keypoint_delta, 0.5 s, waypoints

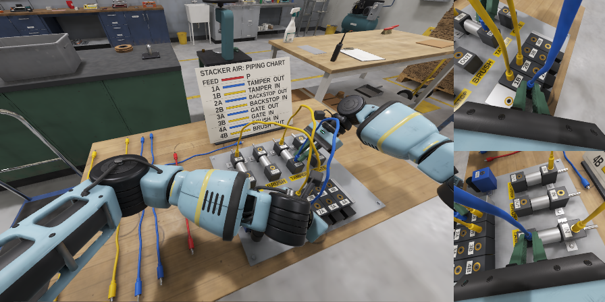R 257 431 390, -62 75 -23, -34 0 94, 13. L 214 432 195, 55 74 39, 57 1 -82, 13. Base. Head 0 46. Camera 491, 0 72 69, 100 0 0

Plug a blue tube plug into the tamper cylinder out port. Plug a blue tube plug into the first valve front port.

R500499501505500486495500514 L500499499508501490491500514 B500500500
